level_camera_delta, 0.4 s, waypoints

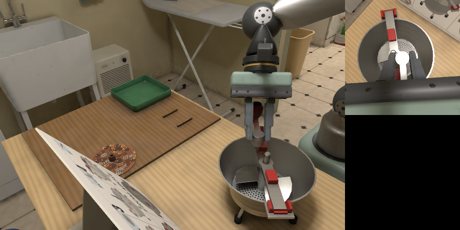R 146 359 433, -9 81 -58, -99 -2 13, 23. Camera 1390, -4 57 82, 100 7 0

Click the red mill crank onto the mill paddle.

R516499480502491498477
